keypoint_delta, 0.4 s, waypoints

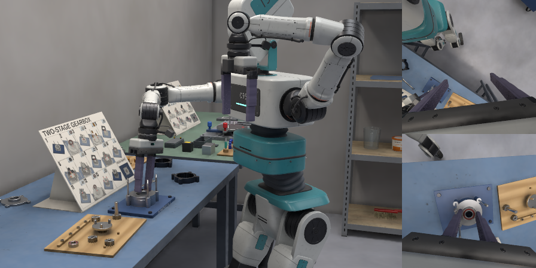R -196 535 1731, -9 99 -14, -55 -17 -82, 41. L 107 249 1532, 0 100 0, 44 0 -90, 128. Base. Camera 1450, 0 20 98, 100 0 0

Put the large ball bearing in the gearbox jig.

R489501483515495522525513537 L500500500 B500500500
